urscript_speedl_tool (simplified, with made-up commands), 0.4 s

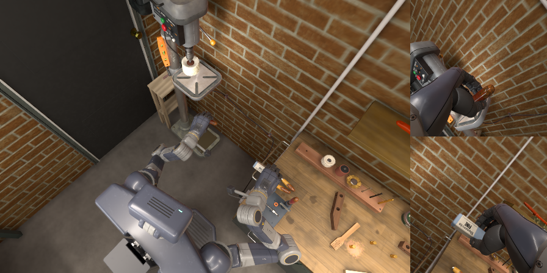R 248 963 293, 32 82 48, 45 -58 68, 24, tips 16 26 124, 21 66 125, 4 65 126, -12 64 122, -27 62 109. L 11 1036 585, 34 71 62, -34 70 -62, 17, tips 14 -30 124, 20 -61 126, 4 -61 126, -14 -60 121, -28 -56 109. Base. Camera 1295, -1 90 43, 100 1 0

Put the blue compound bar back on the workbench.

right: speedl(in_tool([-0.001, 0.000, 0.000, 0.00, 0.00, 0.00]), a=5)
right: rq_move(231)
right: set_thumb([0.000, 0.000, 0.000])
right: set_index([0.000, 0.000, 0.000])
right: set_middle([0.000, 0.000, 0.000])
right: set_ring([0.000, 0.000, 0.000])
right: set_little([0.000, 0.000, 0.000])
left: speedl(in_tool([0.001, 0.000, 0.000, 0.00, 0.00, 0.00]), a=5)
left: rq_move(250)
left: set_thumb([0.000, 0.000, 0.000])
left: set_index([0.000, 0.000, 0.000])
left: set_middle([0.000, 0.000, 0.000])
left: set_ring([0.000, 0.000, 0.000])
left: set_little([0.000, 0.000, 0.000])
set_base([-0.002, -0.278, 0.047])
